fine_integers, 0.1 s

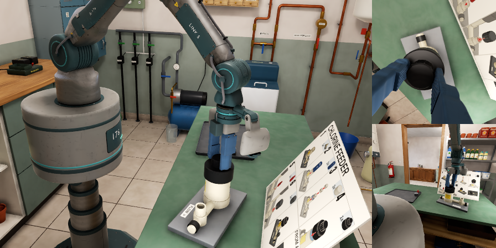R 579 -255 955, 1 1 -100, 59 -80 0, 45. Camera 576 -982 1386, -13 91 -40, 99 16 3
57860,-25516,95527,-29794,-9809,-169,4471

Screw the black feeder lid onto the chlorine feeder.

56812,-25945,95392,-31288,-2447,-171,3853
